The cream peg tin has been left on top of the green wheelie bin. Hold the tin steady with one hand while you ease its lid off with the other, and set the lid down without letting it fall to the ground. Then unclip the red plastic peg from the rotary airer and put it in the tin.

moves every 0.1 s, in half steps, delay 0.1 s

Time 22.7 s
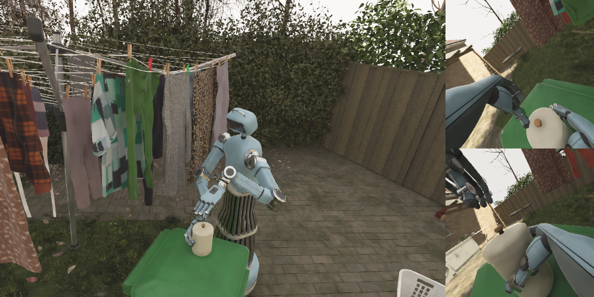C524 R491748512556534425420500440104t516528626i525646627m506651627r489646622l473639606e482729642 L491709510500600498563502577049t516444628i525379627m506378627r489377622l472375606e584695530

Rt500516501i499488502m500492501 L499504504
Rt500518502r500496501l500500501 L500504503
L500502503
Ri499482504m500489502r500493502
Rt500509500m500491501r500494502
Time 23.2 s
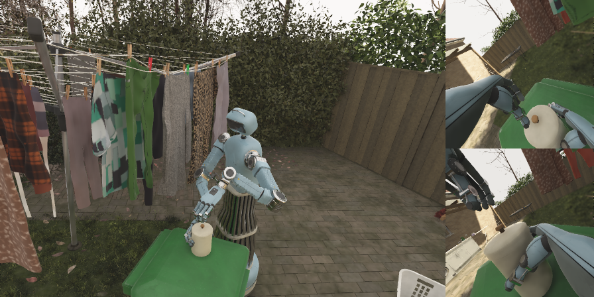C524 R491748512556534425420500440100t516533628i525648627m506650627r488649622l473645607e482729642 L491711511500600499563501577049t516444628i525379627m506378627r489377622l472375606e584696530

hold
hold
hold
Ri499484503m500491501r501495501
R500502500
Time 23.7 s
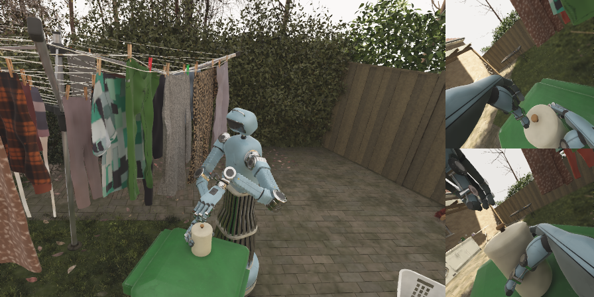C524 R491748512556534425420500440108t517526626i525651626m506652627r488651622l473645607e482729642 L491711511500600499563501577049t516444628i525379627m506378627r489377622l472375606e584696530

Ri499482504m500489502r501494502
Rr500494502
hold
hold
L500520503i500501500r500501500l500501500
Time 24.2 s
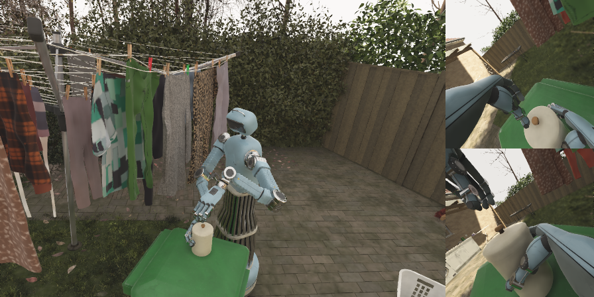C524 R491748512556534424420499440101t516530628i525646628m507648628r489647623l473645607e482729642 L491711511500600499563501577049t516444628i525379627m506378627r489377622l472375606e584696530

Ri499484503m500491501r500496501 L500542503t500498500i500503500m500501500r500504500l500504500
L500554503t500497499i500504500m500504500r500504500l500504500
Ri499482504m500489501 L500556503t500497499i500505500m500505500r500505500l500505500
Rr500495501 L502548504t500496499i500505500m500505500r500504500l500504500
L500536503t500495499m500504500r500503500l500503500
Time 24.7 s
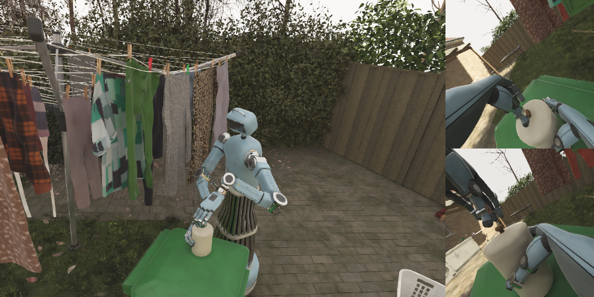C524 R491749511556534425420499440098t516532628i525646628m507648628r489648623l473645607e482729642 L491721511500600499563501577042t516441627i525383627m506382627r489382622l472379606e586701532

L499518502t500497500m500501500
hold
L500500500m500501500
Ri499482503m499489501r501495502 Lt500496499i500505500m500505500r500505500l500505500
hold
